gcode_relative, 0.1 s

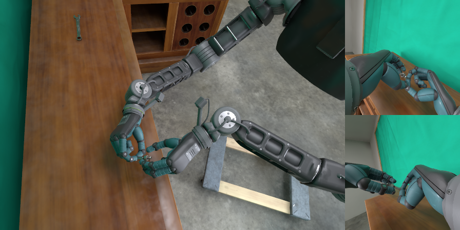R 736 -96 1056, 26 87 -42, 82 3 58, 0, tips 18 35 106, 20 50 107, 6 45 63, -10 43 56. L 704 -83 1081, 58 -58 -57, -78 -59 -20, 30, tips 14 -24 124, 23 -69 125, 7 -69 125, -10 -40 66. Base. Camera 827 66 1629, -40 -33 -85, -78 62 13

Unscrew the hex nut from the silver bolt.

T2 G91 G1 X-0.2 Y-0.7 Z0.1 A7.3 B-6.8 C-7.1 S30.0
